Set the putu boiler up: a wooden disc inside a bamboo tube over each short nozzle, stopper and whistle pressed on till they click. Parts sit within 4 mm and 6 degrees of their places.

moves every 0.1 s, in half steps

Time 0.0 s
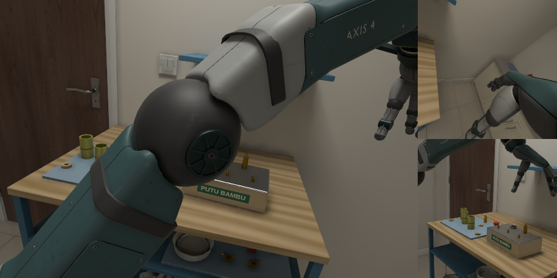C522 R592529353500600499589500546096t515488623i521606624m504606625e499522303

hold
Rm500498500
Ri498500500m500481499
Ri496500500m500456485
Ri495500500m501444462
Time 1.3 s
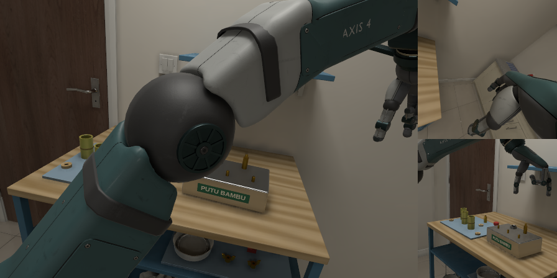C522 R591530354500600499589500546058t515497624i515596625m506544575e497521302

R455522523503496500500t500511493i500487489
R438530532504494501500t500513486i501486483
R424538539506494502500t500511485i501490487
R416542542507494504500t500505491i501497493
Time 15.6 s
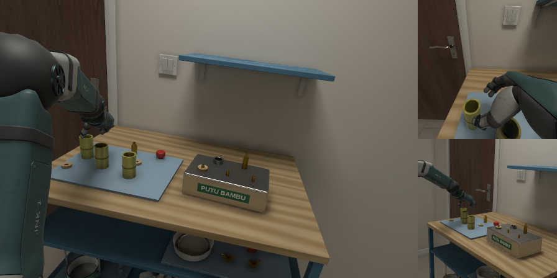C522 R410587447445578530547500588057t515511625i524583626m506583625e445518324

hold
R496506502500500500500
R491514505500498500500
R482526509
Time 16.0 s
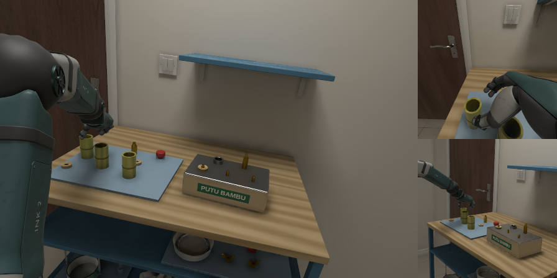C522 R409588448444578529547500588057t515511625i524583626m506583625e445519325

R477534512500496500500
R477534512
R481528510500498500500
R488516505
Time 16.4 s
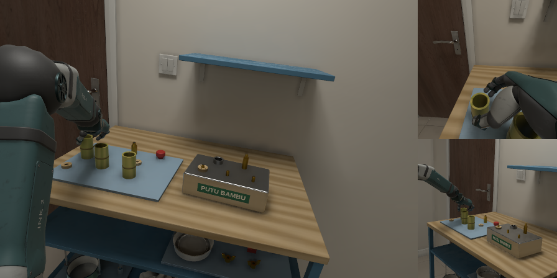C522 R404595450444578528545500589057t515511625i524583626m506583625e442522329

R492510504
R496504502500500500500
hold
hold
Rt500504500i500495500m500495500
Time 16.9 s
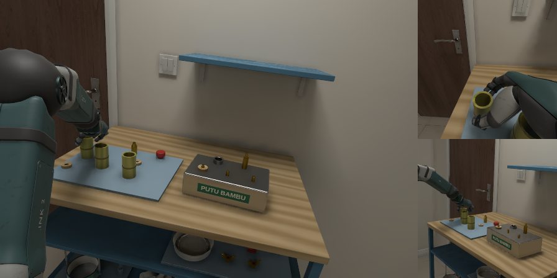C522 R403597451444578528544500590057t515511625i524583626m506583625e442523330

hold
Rt500504500i500495500m500495500
Rt500504500i500495500m500495500
Rt500504500i500495500m500495500
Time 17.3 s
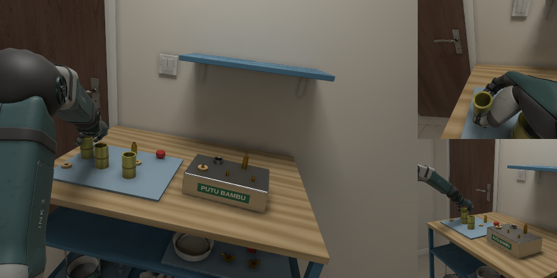C522 R403597451444578528544500590047t515515625i524577626m506577625e442523330

Rt500504500i500495500m500495500
Rt500504500i500494500m500495500
Rt500501500i500494500m500495500
Rt500504499i500498499m500499499
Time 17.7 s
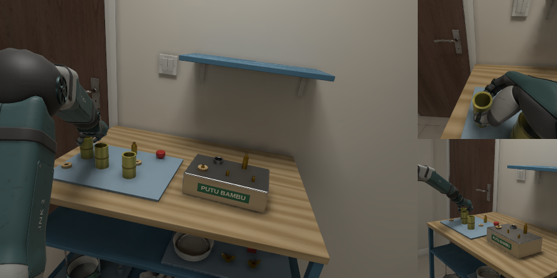C522 R403597451444578528544500590040t515517625i524572626m506572625e442523330

Rt501513498i499496499m500496499
Rt501522495i499493498m500494497
Rt502522495i499490498m500491497
Rt501522495i499488497m500489497
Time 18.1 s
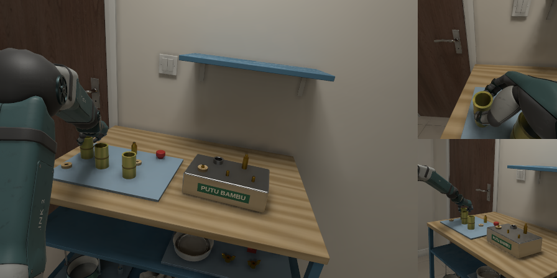C522 R403597451444578528544500590037t515520624i524572625m506572625e442523330

R500490500
R501482498
R507476501t502521495
R516474503500502500500
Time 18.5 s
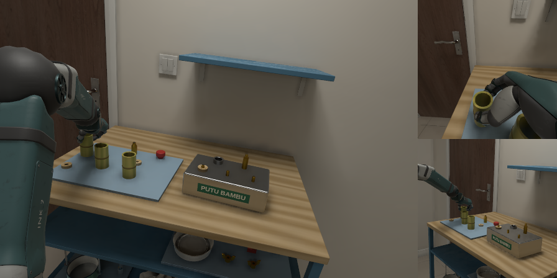C522 R404593451444578528544500590037t515520624i524572625m506571625e442522329

R537474505500506500500
R561474508500510500500
R582476508500514500500
R594476505500516500500
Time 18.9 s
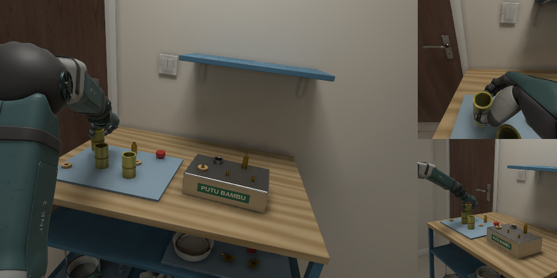C522 R413589452445578531549500587037t515520624i524572625m506571625e446520327

R602476501500516500500
R606476494500516500500
R604478484500516500500
R601476474500516500500
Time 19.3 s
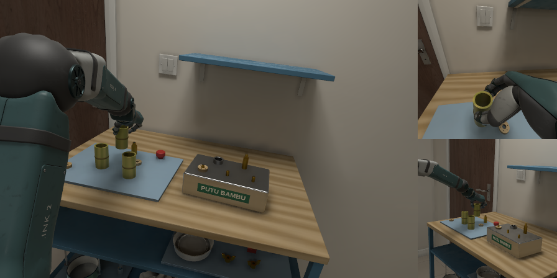C522 R435584452449578537559500580037t515520624i524572625m506571625e452517323

R599476465500516500500
R595474456500516500500
R593474450500516500500
R590474444498516499500
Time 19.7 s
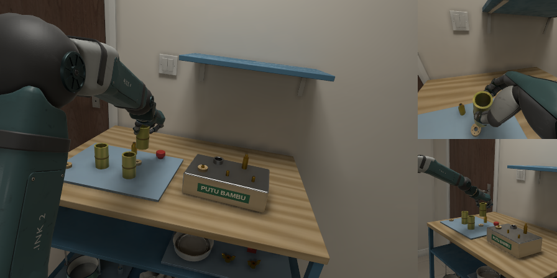C522 R457578443455577544570500571037t515520624i524572625m506571625e457512313

R589476441498516499500
R589476441500518500500
R590478444500518500500
R591480445498518499500
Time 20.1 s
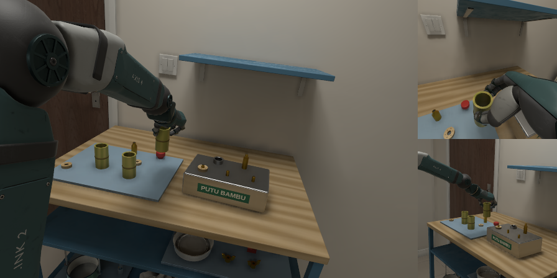C522 R476573431461577550579500562037t515520624i524572625m506571625e459509302

R594484448498520499500
R596488452500520500500
R594492458500520500500
R587496463498518499500
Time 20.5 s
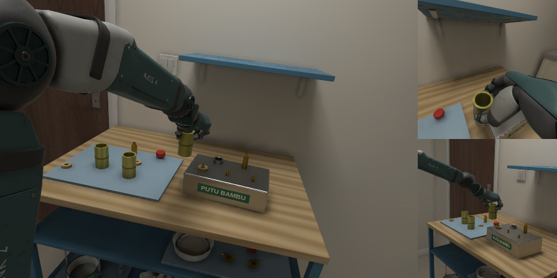C522 R493570422467577554586500551037t515520624i524572625m506571625e460507296

R574504473498514499500
R556512482500510500500
R533518491500506500500
R514518496
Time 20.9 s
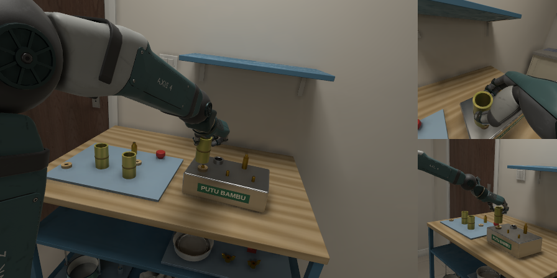C522 R508572417473578557590500543037t515520624i524572625m506571625e461507296

R505512497
hold
R501500498500500500500
hold
hold
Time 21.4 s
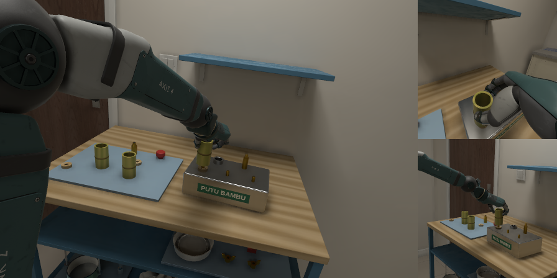C522 R508574417474578557591500542037t515520624i524572625m506571625e462507296

R502500501496498499500
R502502504491496498500
R502506504
R502510501
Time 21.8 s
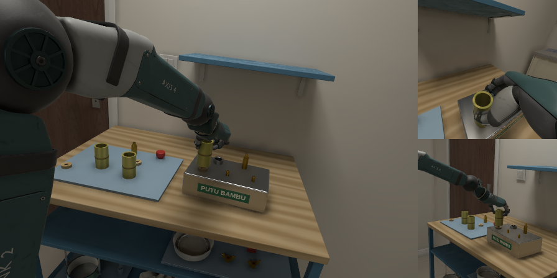C522 R509575418473580553590501544037t515520624i524572625m506571625e462508298

R500512500
R500512500
R500510500
R500510500
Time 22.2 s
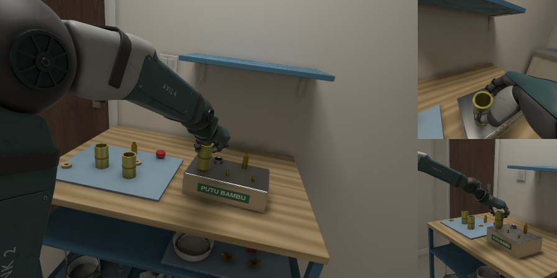C522 R509577417473580554590501544037t515520624i524572625m506571625e463508298

R500512500
R500512500
R500512497
hold
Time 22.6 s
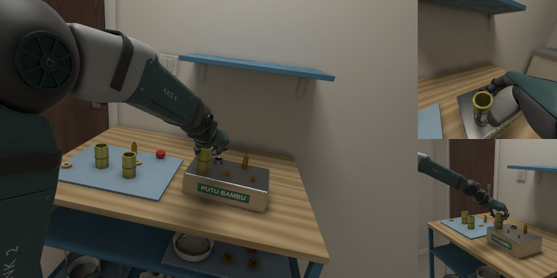C522 R508580417473580554590501544037t515520624i524572625m506571625e463508299

R500502500
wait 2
Rt502518496i499491498m499491497
Rt501508499i500496500m500496499
Rt500499500i500501500m500501500
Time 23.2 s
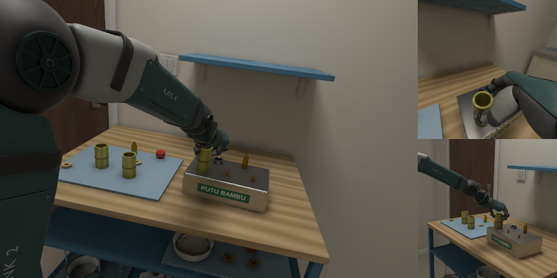C522 R508580417473580554590501544037t516519624i524572625m506571625e463508299

Rt500497500i500503500m500503500
Rt500496500i500505500m500505500
Rt500495500i500507500m500508500
Rt499497500i500505500m500506500
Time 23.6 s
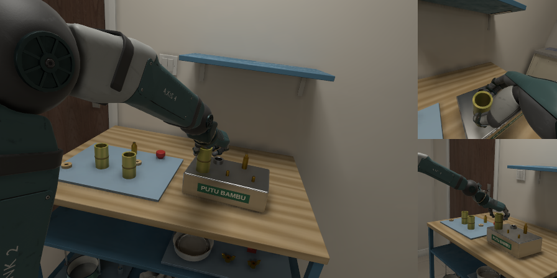C522 R508580417473580554590501544047t516515624i524577625m506577625e463508299

hold
hold
R500494500
R500488500
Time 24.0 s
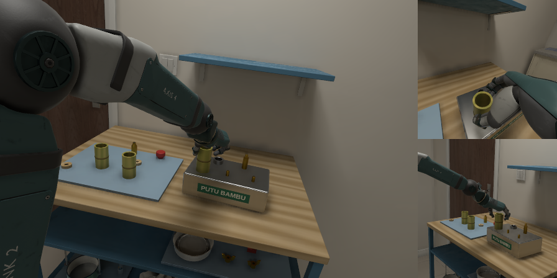C522 R508579417473580554590501544051t515514624i524580625m506580625e463508299

R500476500
R500468500
R500470500
R500478500
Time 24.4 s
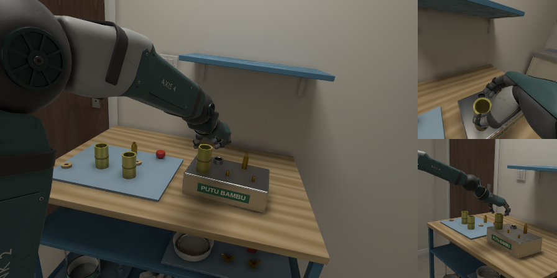C522 R509573417473580554590501544051t515514624i524580625m506580625e462508297

R500488500
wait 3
Ri499501500
Rt500496501i498506501m499492497
Rt500487501i496515501m499478485
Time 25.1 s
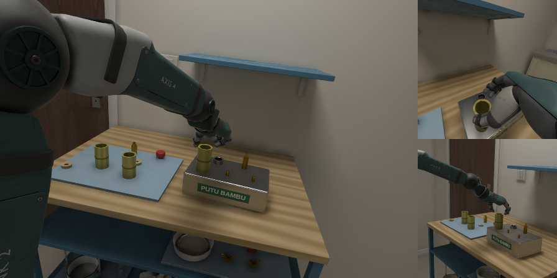C522 R508572417473580554590501544052t515513624i524580625m506580625e462508297

Rt500479499i494522499m499468466
Rt500479498i493519497m501473455
Rm501486469
hold
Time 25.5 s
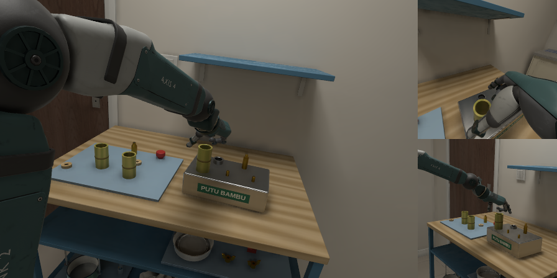C522 R508572417473580554590501544070t515490624i516604624m506544581e462508297

Rm500499494
hold
hold
hold
hold
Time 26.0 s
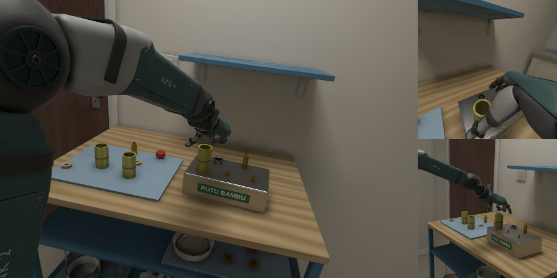C522 R508572417473580554590501544071t515488623i515605623m506543575e462508297

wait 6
R490498500500498500500t500512501i500485502
R477496499500496500500t501516501i500482497
R456496500498490499500t500514499i500484495
R436496502498486499500t500510494i501486483
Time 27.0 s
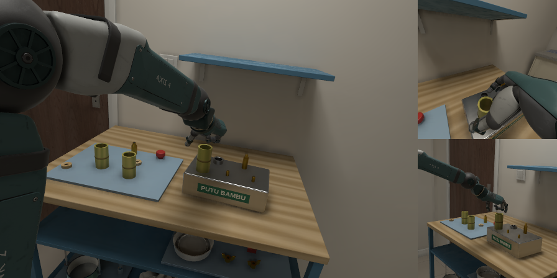C522 R503572417472580552588500547048t515503624i515587622m506543575e461507296

R415502506498482499500t500511487i501489486
R400512509498478499500t501510484i500497492
R393518511498476499500t500507489i500497497
R392520512497476497500t499502500i500497498m500500499
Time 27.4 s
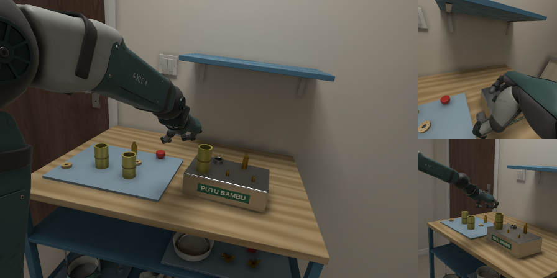C522 R487573418466581547581500558032t516514611i516578609m506543575e458507293

R390522511497476497500t500501500i501498499
R388522507497476497500t500504497i500498499
R388518504497474497500t501509494i501494498m500500497
R388514504497474497500t500498501i500499500m500500501
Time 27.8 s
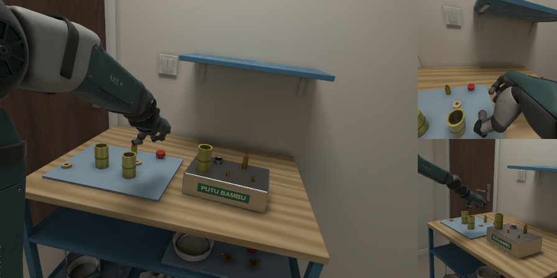C522 R461578419460583538568499574024t516519607i516574607m506544573e456507293

R388514504497474497500t500499500i500502501m500500501
R387514503497474497500t500497500
R387512503498474499500
R385512504498474499500
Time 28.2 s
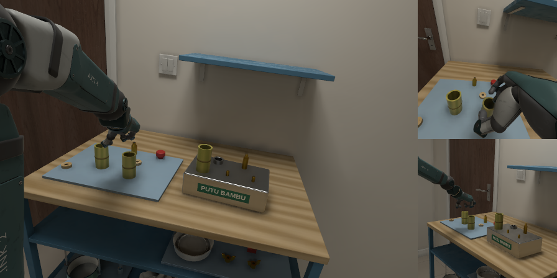C522 R438581419456585528553500585027t516518607i516576608m506543574e453507296

R386516507497474497500
R389520510497476497500
R393528513498478499500
R398536520500480497500
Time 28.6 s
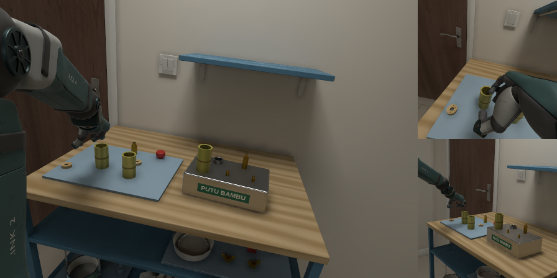C522 R415586421454587518537500593027t516518607i516576608m506543574e449509303

R415548528501484498500
R435558532501488498500
R457562530500494500500
R477558525500496500500
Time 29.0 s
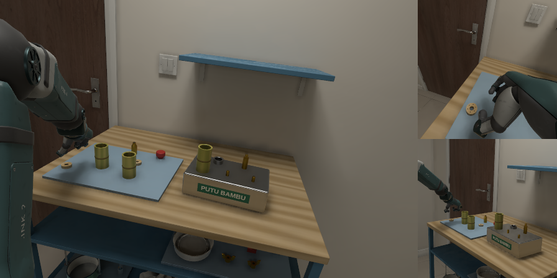C522 R401598427453587513528500596027t516518607i516576608m506543574e443514315

R485542516
R489526507
R496510502
R500504500500500500500
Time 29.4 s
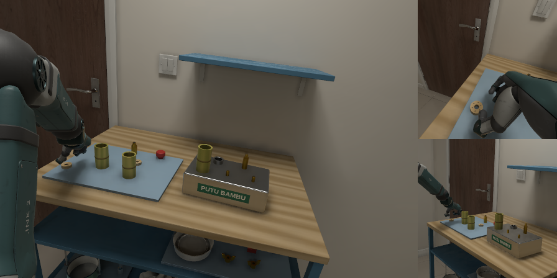C522 R399604429453587513527500596027t516518607i516576608m506543574e442517320

hold
hold
R497504500
R493512502500498500500
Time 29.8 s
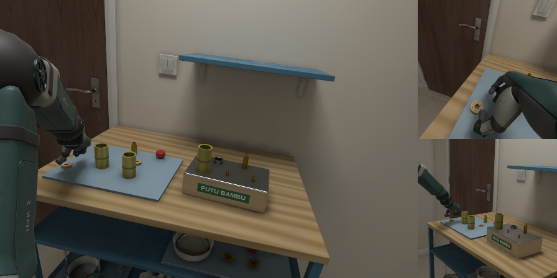C522 R398605429453587513527500596027t516518607i516576608m506543574e441517320

R486524504
R483532504500498500500
R483532504500498500500
R486526504500498500500
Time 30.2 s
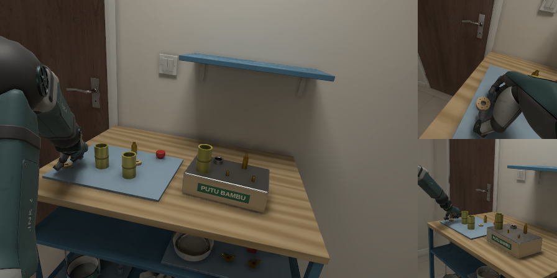C522 R395611430453588512525500597027t516518607i516576608m506543574e439519324

R490518502
R493512502
hold
hold
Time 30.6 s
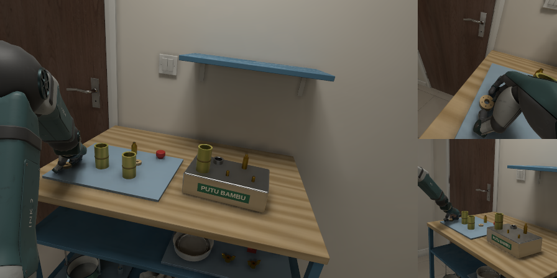C522 R394613431453587512524500597027t516518607i516576608m506543574e438521326

hold
Rt500506500i500495500
hold
Rt501505500i501495500
Ri501495500
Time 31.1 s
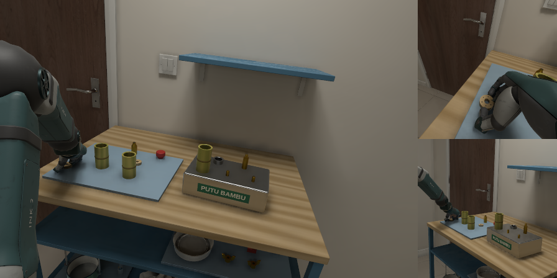C522 R394613431453587512524500597019t516523607i517571608m506543574e438521326

Ri501495500
Ri500495500
Rt500499499i500499499
Rt500502499i500498499m500500499
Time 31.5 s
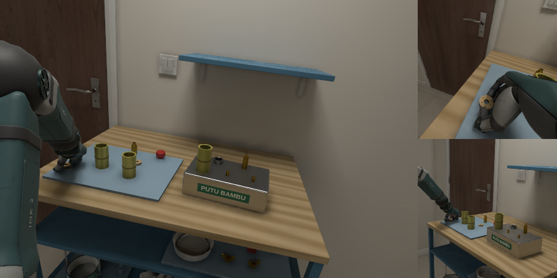C522 R394613431453587512524500597017t517523607i517567608m506543574e438521326

Rt500505498i501496498m500500497
Rt500507498i501494498
Rm500500497
R500490500t500507498i501492497m500500497
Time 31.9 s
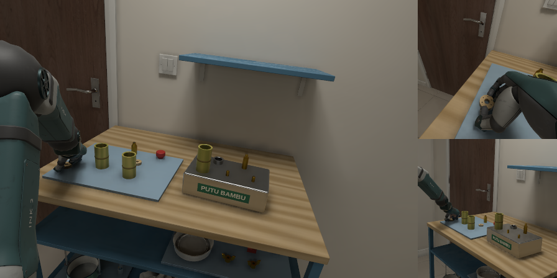C522 R394613431453587512524500597015t517525606i518567608m506544571e438521326

R500478500m500500497
R503458505m500500497
R508440512m501500497
R526426519500504500500
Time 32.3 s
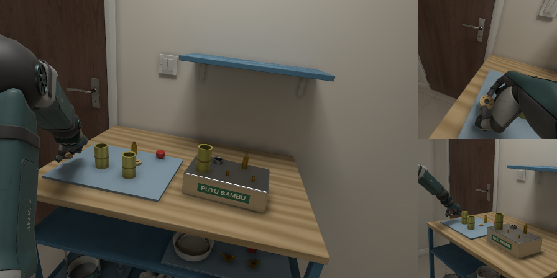C522 R395603432453588512525500597015t517525607i517567608m506544567e440519323

R545420521500508500500m500500497
R565424515500512500500
R580436503500514500500
R592448492500516500500m500501498
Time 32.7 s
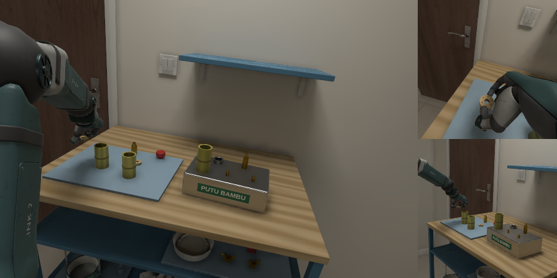C522 R409588435454587516534500594015t517525607i517567608m506544565e445515318

R597460486500516500500
R600466479500518500500
R601472474500518500500
R604476471500518500500
